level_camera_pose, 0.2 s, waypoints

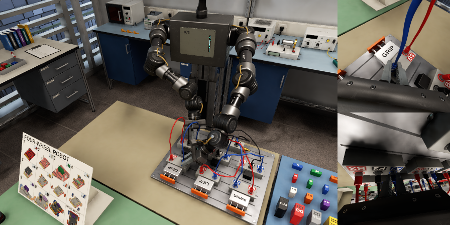R 103 869 829, 1 70 -71, 100 0 1, 12. L 34 870 711, -73 69 0, 0 0 100, 13. Base. Camera 940, -3 62 78, 100 4 0
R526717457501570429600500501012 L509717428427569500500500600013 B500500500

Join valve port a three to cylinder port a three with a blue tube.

R526716457501570429600500501000 L509717428427568499499500600000
